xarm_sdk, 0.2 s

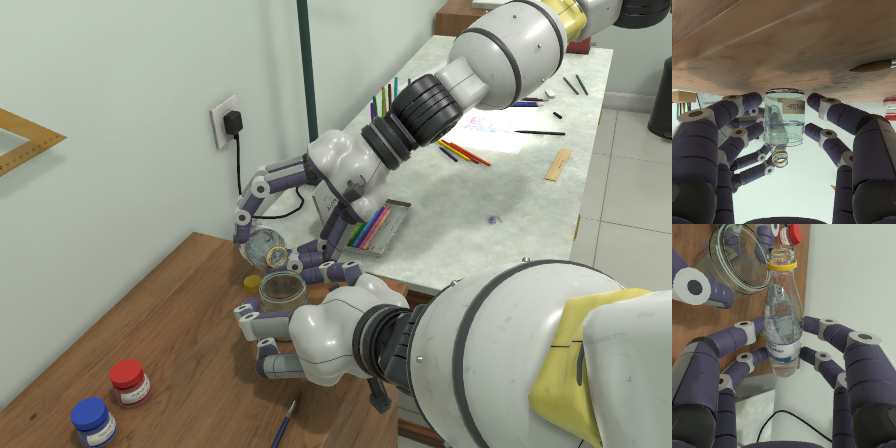R 964 322 81, 61 58 -55, 58 15 80, 52, tips 29 -39 234, 29 38 234, -29 39 234, -29 -40 234. L 860 409 48, 81 -38 -45, 42 91 0, 73, tips 29 50 234, 29 -49 234, -29 -50 234, -29 50 234. Camera 463 926 653, 42 -70 -57, -88 -47 -6
right.set_servo_cartesian([964.0, 322.5, 81.3, 124.5, -14.4, 123.9])
right.set_gripper_position(218)
right.move_thumb(29.4, -39.1, 234.3)
right.move_index(29.5, 38.3, 233.6)
right.move_middle(-29.5, 38.8, 233.8)
right.move_ring(-29.5, -40.3, 234.2)
left.set_servo_cartesian([859.9, 408.8, 47.9, -179.9, 63.2, 155.0])
left.set_gripper_position(310)
left.move_thumb(29.3, 50.1, 234.0)
left.move_index(29.5, -48.9, 233.8)
left.move_middle(-29.5, -49.8, 234.2)
left.move_ring(-29.5, 50.4, 234.4)

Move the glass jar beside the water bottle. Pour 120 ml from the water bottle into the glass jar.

right.set_servo_cartesian([963.8, 322.2, 82.5, 124.4, -14.3, 123.9])
right.set_gripper_position(157)
right.move_thumb(29.4, -31.2, 232.3)
right.move_index(29.5, 30.3, 231.5)
right.move_middle(-29.5, 29.2, 231.7)
right.move_ring(-29.5, -29.3, 231.2)
left.set_servo_cartesian([859.6, 408.7, 48.0, -179.8, 63.2, 155.1])
left.set_gripper_position(322)
left.move_thumb(29.3, 51.4, 234.1)
left.move_index(29.5, -50.9, 234.7)
left.move_middle(-29.5, -51.3, 234.2)
left.move_ring(-29.5, 51.4, 234.4)
